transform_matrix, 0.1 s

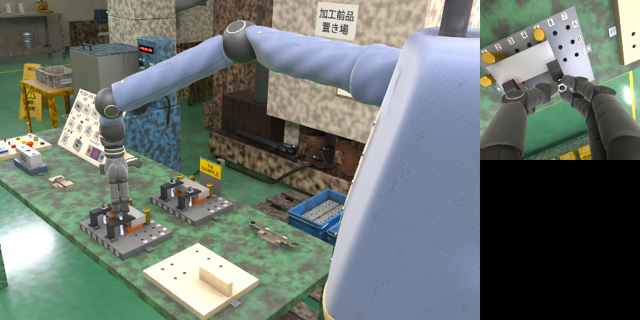R 936 -262 100, -9 7 -99, -70 70 11, 4, tips 0 -14 176, 15 13 178, -15 12 178. Base. Camera 49 773 825, 38 -84 -38, -90 -42 4
matrix: -0.704 -0.705 -0.090 0.936 -0.710 0.700 0.072 -0.262 0.012 0.115 -0.993 0.100; gripper: 0.004; thumb: 0.000 -0.014 0.176; index: 0.015 0.013 0.178; middle: -0.015 0.012 0.178
base: 0.000 0.000 0.000

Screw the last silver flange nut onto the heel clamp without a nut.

matrix: -0.704 -0.705 -0.090 0.936 -0.710 0.700 0.073 -0.261 0.012 0.115 -0.993 0.093; gripper: 0.000; thumb: 0.000 -0.009 0.174; index: 0.015 0.009 0.176; middle: -0.015 0.007 0.176
